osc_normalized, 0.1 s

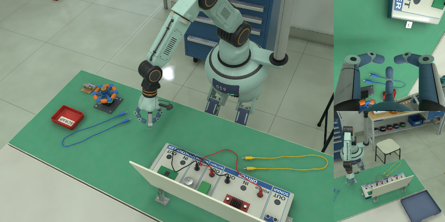R 513 -159 109, 29 -1 -96, 87 -41 26, 24, tips 0 -20 133, 17 10 132, -17 10 133. Base. Camera 1199 421 1191, -54 -38 -75, -48 87 -9

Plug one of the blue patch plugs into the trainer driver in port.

[-0.018, -0.114, -0.001, 0.039, 0.091, -0.029, 0.67, 0.000, 0.000, 0.000, 0.000, 0.000, 0.000, 0.000, 0.000, 0.000, 0.000, 0.000, 0.000]
